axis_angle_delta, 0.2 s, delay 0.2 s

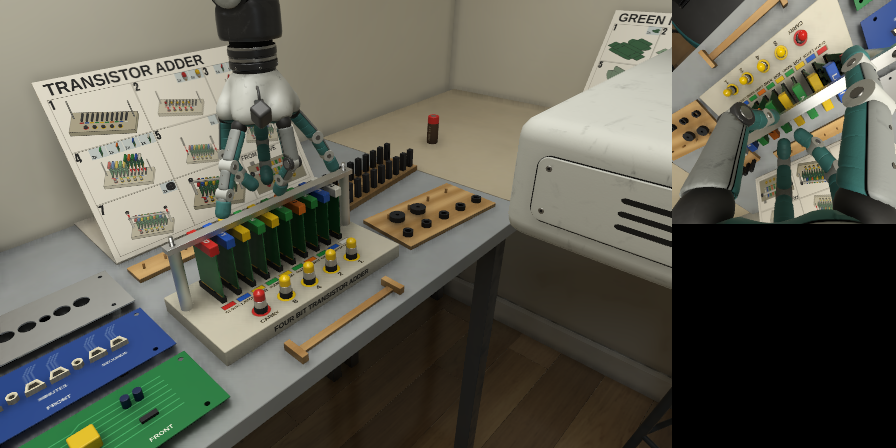R 550 140 153, -4 3 -100, 100 5 -4, 28, tips 0 -23 146, 95 -31 142, 12 17 146, -13 17 145, -95 -31 142. Base. Camera 29 490 441, 64 -58 -50, -69 -72 -4

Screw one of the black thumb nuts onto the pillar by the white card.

position: -0.8 -4.8 2.9; rotation: 0.00 -0.01 1.00 29.0; gripper: 4.0; thumb: 0.0 -0.6 0.0; index: 1.7 -0.5 -1.3; middle: 0.4 0.5 0.1; ring: -0.4 0.6 0.1; little: -1.7 -0.6 -1.3
base: 0.0 0.0 0.0
